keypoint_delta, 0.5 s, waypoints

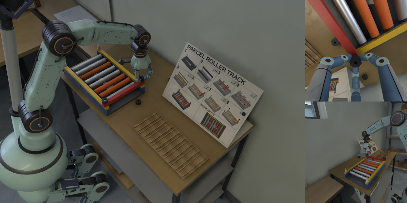R -57 1010 1052, -1 100 0, 35 0 94, 23, tips 0 -21 146, 16 9 146, -17 8 146. Base. Camera 1108, 0 75 66, 100 0 0

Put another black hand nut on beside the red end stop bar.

R498501497489500541515500462t500516492i484490491m514490492 B500500500
